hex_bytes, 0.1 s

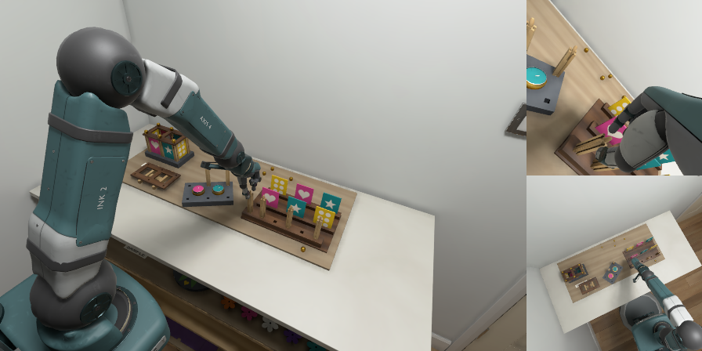R -14 597 680, 9 100 -5, 43 1 90, 14, tips 15 27 124, 15 68 125, 7 44 74. Base. Camera 724, 3 62 79, 100 -4 0

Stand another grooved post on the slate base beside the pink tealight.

8097F886F800800800DB1800800800800800800800800800800800800
